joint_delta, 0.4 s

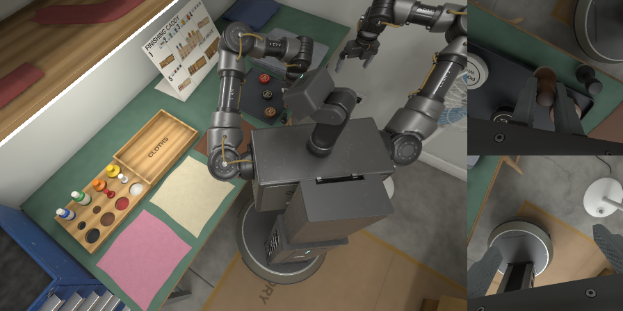R joints -47 144 62 106 -79 32 150, 506 -274 194, 0 0 -100, 10 -100 0, 110. L joints 116 -6 -107 98 -69 23 -101, 458 -18 82, 0 1 -100, -91 41 1, 20. Torso joints 590. Base. Camera -243 253 958, 46 0 -89, -9 -100 -4

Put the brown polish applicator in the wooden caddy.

R500499500500500500500500 L520535493470482531489495 B500500500
